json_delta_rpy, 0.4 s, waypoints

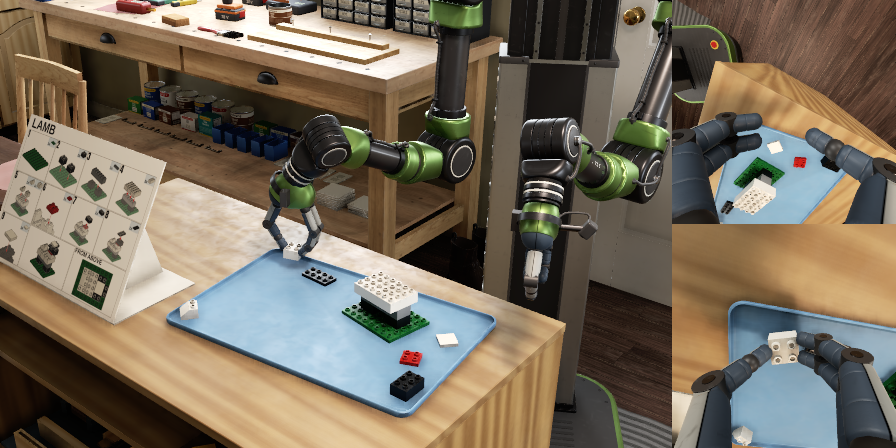R 329 -496 52, -1 0 -100, 15 99 0, 25, tips 0 -21 144, 12 21 146, -12 21 146. L 573 -50 134, 0 0 -100, 99 -12 0, 42, tips 0 30 130, 12 -29 131, -12 -29 131. Base. Camera 1806 -136 827, -89 -17 -43, -18 98 -1

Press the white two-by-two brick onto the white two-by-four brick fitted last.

{"right": {"position": {"x": 57.9, "y": 71.0, "z": 52.1}, "rotation": {"roll": 1.0, "pitch": 0.4, "yaw": 19.5}, "grip": 0.09, "thumb": {"thumb_x": 0.0, "thumb_y": 24.3, "thumb_z": -10.6}, "index": {"index_x": 0.0, "index_y": -21.0, "index_z": -8.0}, "middle": {"middle_x": 0.0, "middle_y": -19.4, "middle_z": -7.5}}, "left": {"position": {"x": -0.1, "y": 0.2, "z": 0.0}, "thumb": {"thumb_x": 0.0, "thumb_y": 0.2, "thumb_z": 0.1}, "index": {"index_x": 0.0, "index_y": 0.4, "index_z": -0.1}, "middle": {"middle_x": 0.0, "middle_y": 0.4, "middle_z": -0.1}}, "base": {"forward": -0.1, "left": 0.0, "turn_left": 0.0}}
